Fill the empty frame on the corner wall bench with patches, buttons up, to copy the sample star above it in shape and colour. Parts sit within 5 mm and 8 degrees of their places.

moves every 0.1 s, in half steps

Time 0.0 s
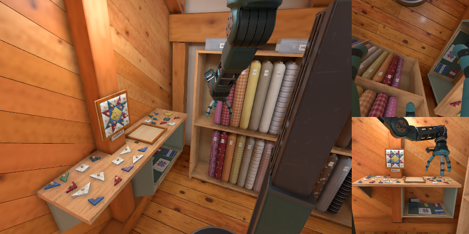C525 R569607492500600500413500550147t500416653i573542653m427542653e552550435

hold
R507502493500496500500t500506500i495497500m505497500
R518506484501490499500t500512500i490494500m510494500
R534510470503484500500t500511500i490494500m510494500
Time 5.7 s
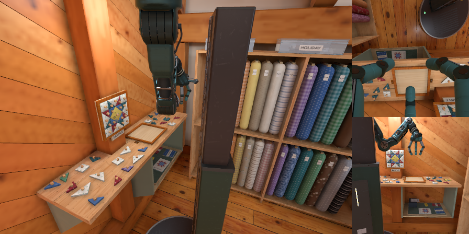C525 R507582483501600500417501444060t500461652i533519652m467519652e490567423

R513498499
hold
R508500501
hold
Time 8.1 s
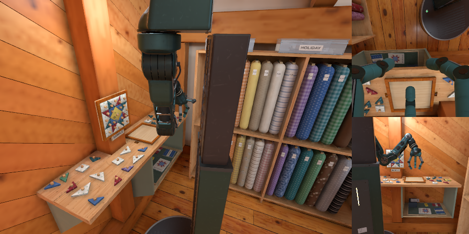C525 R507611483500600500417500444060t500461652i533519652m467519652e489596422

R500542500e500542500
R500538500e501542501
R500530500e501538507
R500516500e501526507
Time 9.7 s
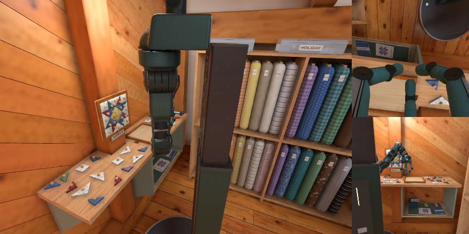C525 R486625469500600504429503429024t500477650i517510649m483510649e483612407

R409522439503476503500t500495503i506504504m494504504
R410520438503476503500t500501500i498499500m502499500
R410518438501478504500t500495503i508504504m492504504
R410518438502478506500i505503502m495503502
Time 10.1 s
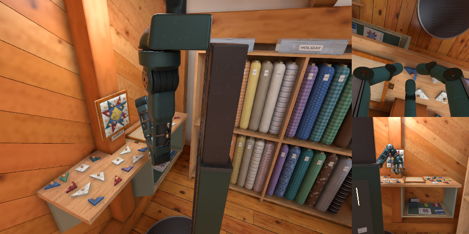C525 R467629456497600506442503418028t500476652i519511652m481511652e482614394

R409518436502476506500
R412518436502476506500
R410516435502476506500
R409516436502476506500
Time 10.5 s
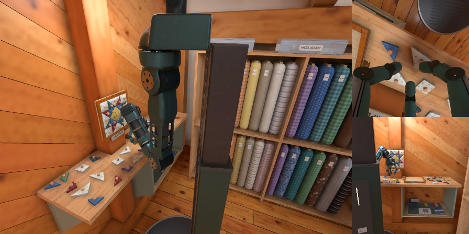C525 R448633443493599509457505410034t500474653i522513653m478513653e485615387

R409516436502476506500
R412516436504478507500
R410514435504478507500
R409512436502478506500
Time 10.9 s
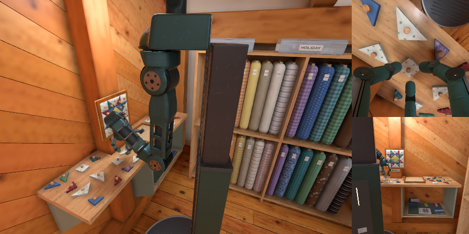C525 R432636431489599511470507405034t500474653i522513653m478513653e484615386

R406510436502478506500
R406508439503480503500
R403504442501482501500
R398502451499486499500
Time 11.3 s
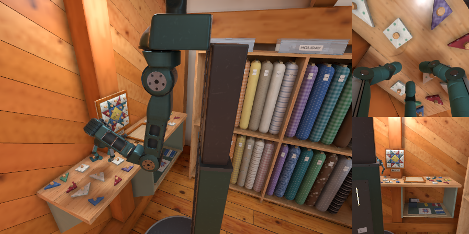C525 R409637417485598511486509401034t500474653i522513653m478513653e475614386

R394504465495488494500
R392510486491492490500
R393518506489496488500
R408524517491498487500
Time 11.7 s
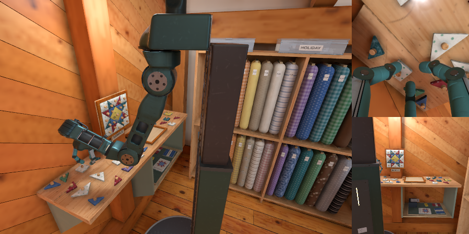C525 R388640415493600505491504400034t500474653i522513653m478513653e454608388

R427526520491500487500
R448520514492500491500
R468512509495500497500
R486506505499500499500
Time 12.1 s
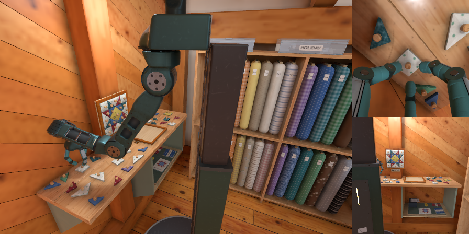C525 R378644417500600500491500400034t500474653i522513653m478513653e441601391

hold
R500500500
hold
R500502500t500503500i497498500m503498500
R497518503t500509500i492496500m508496500
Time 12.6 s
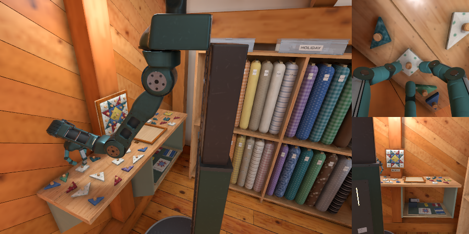C525 R378644417500600500491500400034t500475653i522513653m478513653e440600391

R496534504t500513500i489494500m511494500
R496538504t500503499i497498499m503498499
R499532501t500507497i490494496m510494496
R500520500t500503500i496498500m504498500
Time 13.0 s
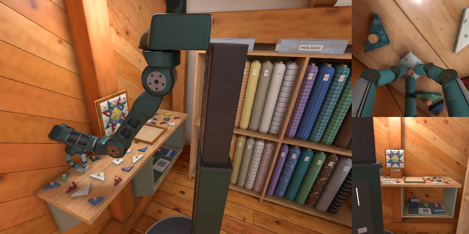C525 R377651418500600500491500400014t500484652i514508652m486508652e441601391

R500510500t500505499i494497498m506497498
Rt500508496i490494494m510494494
Rt500513493i484491489m516491489
R500506500i485491490m515491490
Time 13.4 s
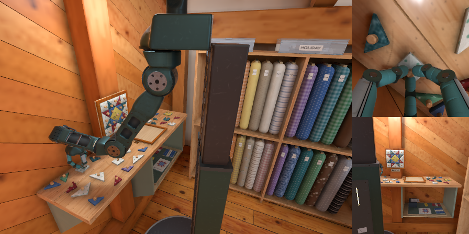C525 R377652418500600501491500400008t500487651i511506651m489506651e440601391

R500502500t500511494
R500490500m514492491
R501476499
R510460496
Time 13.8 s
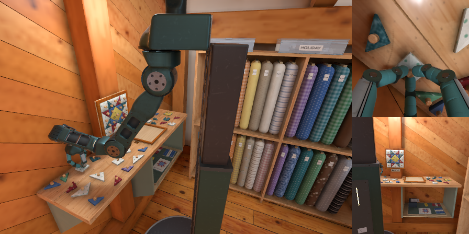C525 R377650418500600500491500400008t500487651i511506651m490506651e440601391

R523454493501498501500
R543462486504498504500
R565474480505498506500
R589482480507496507500
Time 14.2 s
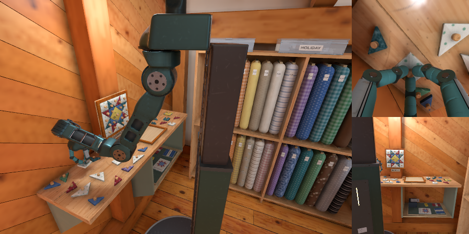C525 R385642415497600503492503400008t500487651i511506651m490506651e448605389

R607488485505496509500
R615492503505498506500
R612496524503500503500
R599498551500502500500
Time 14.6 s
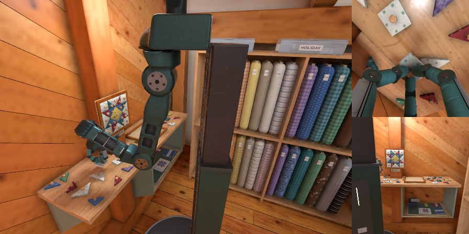C525 R408640416491599506494506400008t500487651i511506651m490506651e470613387

R586500573499504499500
R575500588499504496500
R566500596499504496500
R561498599499504496500
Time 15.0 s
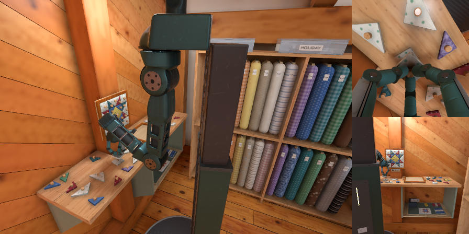C525 R425639433493600505491504400008t500487651i511506651m490506651e480614388

R558498601499504496500
R555498604499504496500
R553498605499504496500
R553498605
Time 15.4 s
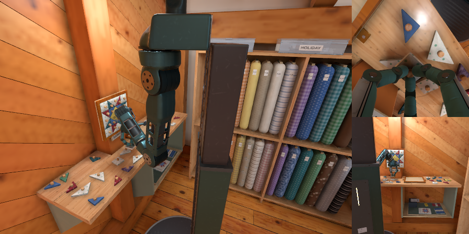C525 R435639451495600503489502401008t500487651i511506651m490506651e478614394

R553498605502502496500
R553498605500504497500
R553498605500504497500
R553498605500502497500
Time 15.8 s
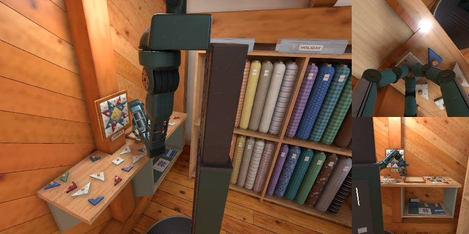C525 R448639476497600502487502401008t500487651i511506651m490506651e476611406

R555498604500502497500
R555498604500502497500
R556500603500502497500
R556504603499502499500
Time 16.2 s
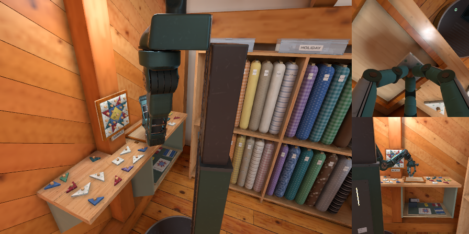C525 R460639497499600501485501401008t500487651i511506651m490506651e476606421

R555508601
R547510589501502499500
R539508572501502499500
R528506550
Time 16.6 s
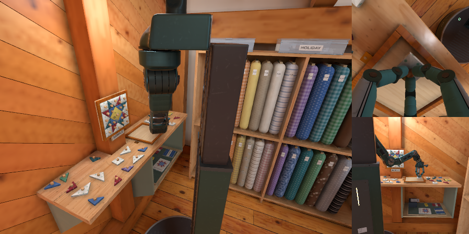C525 R471641516500600499484499401008t500487651i511506651m490506651e479598435

R517504531
R508502515
hold
hold
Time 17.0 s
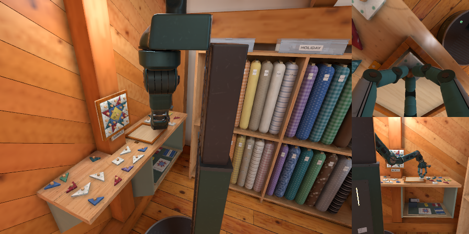C525 R473641520500600500484500401008t500487651i511506651m490506651e480595438

hold
hold
hold
R497516500
R496532501500502500500
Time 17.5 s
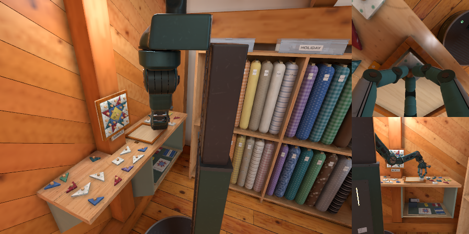C525 R473644520500600500484500401008t500487651i511506651m490506651e479596438

R497536500
R499528499
R501520499
R503512500
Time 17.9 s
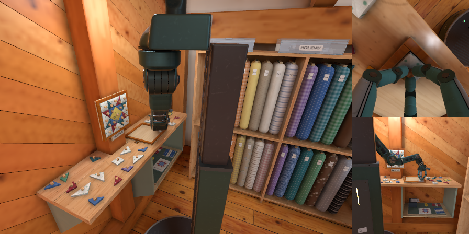C525 R473649520500600500483500401008t500487651i511506651m490506651e479596437

R503508500
R501508501
hold
hold
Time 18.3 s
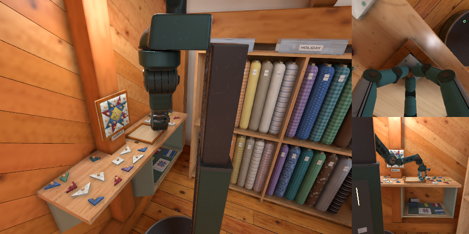C525 R473650520500600500483500401008t500488651i511506651m490506651e479596438

R500502500t500509496i489494494m511494494
R500500500500502500500t500503499i496498498m504498498
Rt500499500i501500500m499500500
R500500500500498500500t500499500i501501500m499501500
R500498500t500498500i501501500m499501500
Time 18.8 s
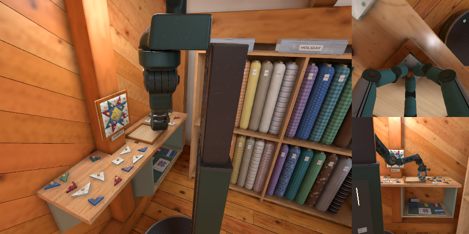C525 R473650520500600500483500401011t500486651i512507651m488507651e479596437

R500496500t500498500i502501500m498501500
R500484500t500494500i505503500m494503500
R499472499t500491500i508505500m491505500
R496464490t500492501i508504501m492505501
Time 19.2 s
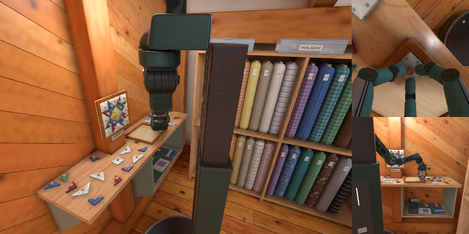C525 R473647520500600501483500401022t500480651i516509651m483510651e479596437

R491464481500498500500t500495501
R485474462499494499500i503502501
R477482443499492499500t500499500
R469488423499492501500t500499500
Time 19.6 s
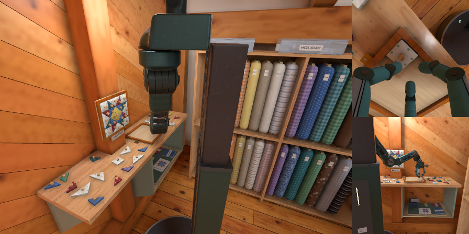C525 R470641513500600501487501401033t500475652i522512652m478512652e479600432

R465490409499490501500
R462496400499488499500
R461502398499488499500
R462504400497488500500
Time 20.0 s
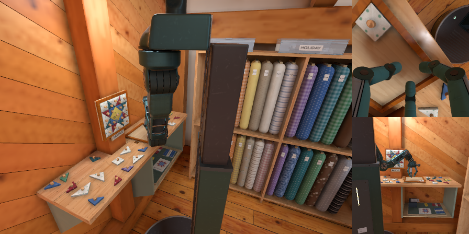C525 R462640493500600501495501400034t500475652i522513652m478513652e478608416

R462506400499488501500
R464512401499488501500
R465516403499488501500
R470516415497488500500
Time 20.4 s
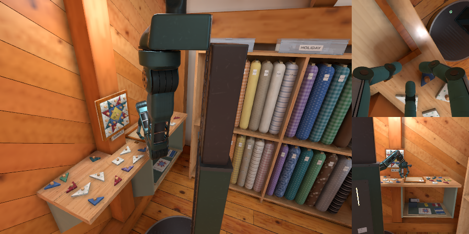C525 R454642472500600501503501400034t500474652i522513652m478513652e480613400

R475514429497490500500
R482512449
R489506470500496500500
R495502486
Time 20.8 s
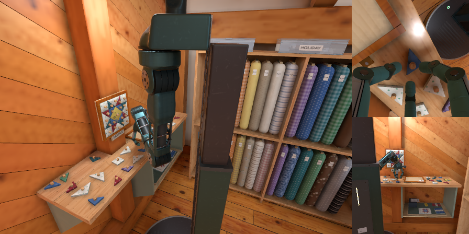C525 R450644461500600500508500400034t500474652i522513652m478513652e483614392

hold
hold
hold
R500520500t500505500i495497500m504498500
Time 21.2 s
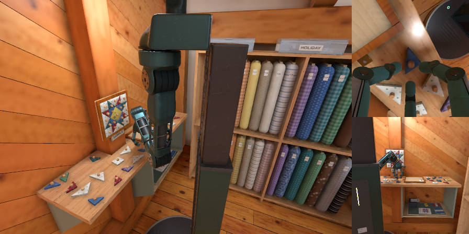C525 R450644460500600501509501400034t500475652i522513652m478513652e483614391

R501538499t500511500i491495500m509495500
R501542499t500512500i490494500m510494500
R501532499t500501499i497499499m502499499
R500520500t500506497i491495496m508495496
